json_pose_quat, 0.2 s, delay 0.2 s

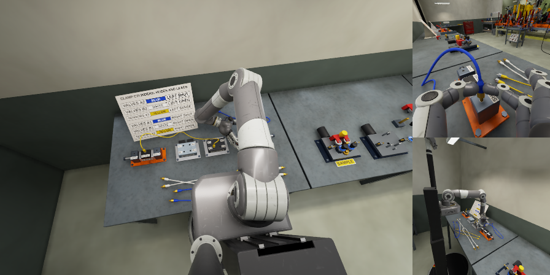R 456 -149 100, -42 -87 -25, -89 45 -11, 6, tips 0 -17 158, 30 95 176, 0 13 161, -30 94 176. Base. Head -7 62. Camera 4 149 975, 47 -6 -88, -13 -99 0
{"arm": {"position": [0.456, -0.149, 0.100], "rotation": [0.499, 0.383, -0.691, 0.356], "gripper": 0.006, "thumb": [0.000, -0.017, 0.158], "index": [0.030, 0.095, 0.176], "middle": [0.000, 0.013, 0.161], "ring": [-0.030, 0.094, 0.176]}, "base": [0.000, 0.000, 0.000], "head": [-0.127, 1.082]}

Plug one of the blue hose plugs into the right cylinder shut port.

{"arm": {"position": [0.458, -0.145, 0.094], "rotation": [0.498, 0.383, -0.691, 0.357], "gripper": 0.000, "thumb": [0.000, -0.010, 0.154], "index": [0.030, 0.094, 0.176], "middle": [0.000, -0.001, 0.152]}, "head": [-0.130, 1.081]}
